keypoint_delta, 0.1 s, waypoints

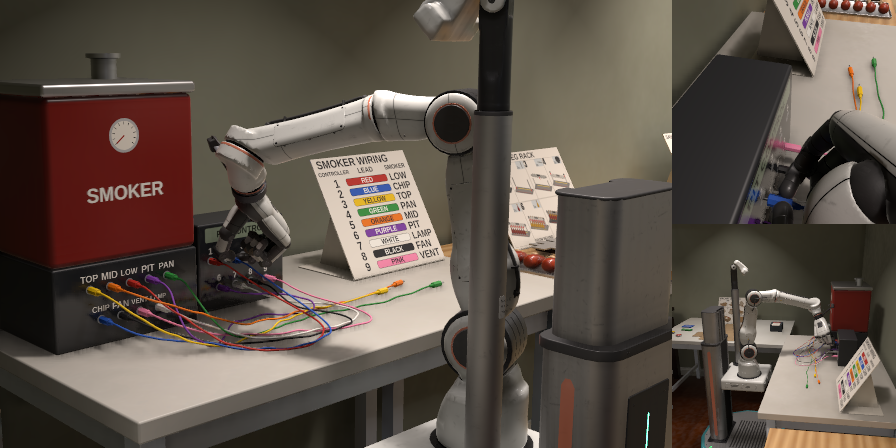R -204 425 1837, -50 84 22, 73 27 63, 0, tips 24 53 154, 26 79 156, 10 64 89, -14 61 80, -32 59 73. Base. Camera 522, 0 18 98, 100 0 0

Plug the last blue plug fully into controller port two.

R500500500t500498500i500501500m500500501r500499501l501500501 B501500500
